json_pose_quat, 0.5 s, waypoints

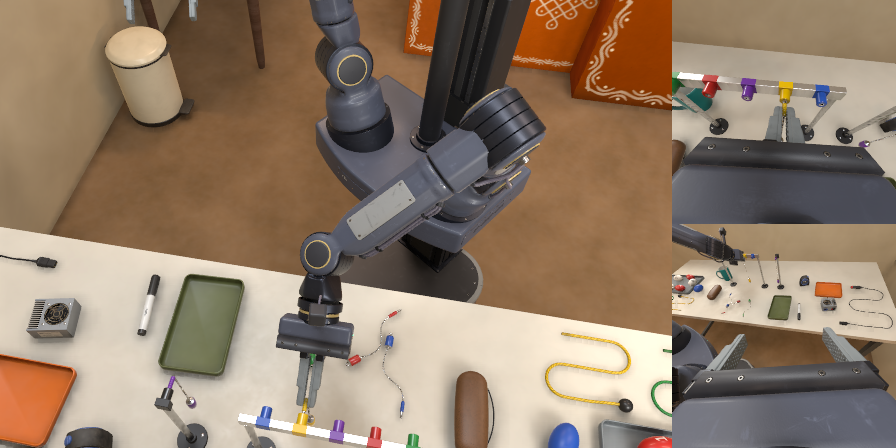R 357 -413 402, 55 67 -50, 77 -64 -1, 110. L 625 293 217, 67 48 -57, 59 -81 0, 6. Camera 783 520 1090, -39 -41 -83, -72 69 0
{"right": {"position": [0.357, -0.413, 0.402], "rotation": [0.214, -0.786, -0.366, -0.450], "gripper": 0.110}, "left": {"position": [0.625, 0.293, 0.217], "rotation": [0.145, -0.843, -0.271, -0.442], "gripper": 0.006}}

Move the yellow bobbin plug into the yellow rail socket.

{"right": {"position": [0.358, -0.412, 0.402]}, "left": {"position": [0.631, 0.297, 0.217], "rotation": [0.145, -0.841, -0.270, -0.446], "gripper": 0.000}}
